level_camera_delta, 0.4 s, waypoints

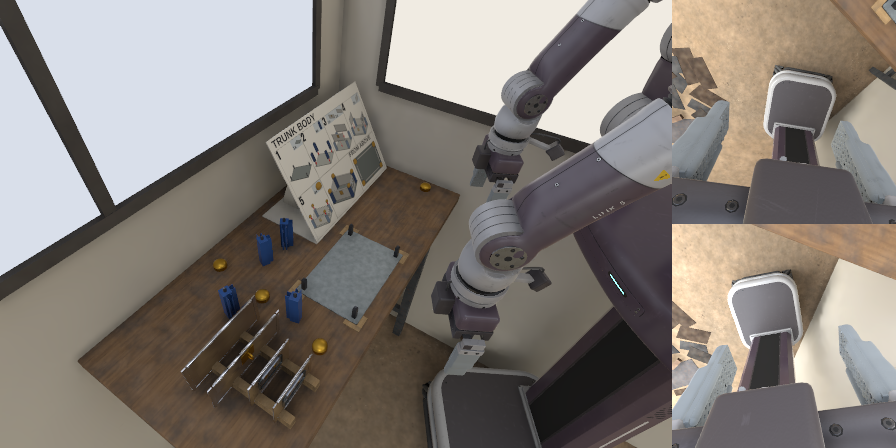R 334 497 602, 0 100 0, 5 0 100, 94. L 202 521 293, 0 100 0, 5 0 100, 94. Base. Camera 756, 3 70 71, 100 -5 0

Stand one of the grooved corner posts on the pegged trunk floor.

R498501499 L498501499 B568525429
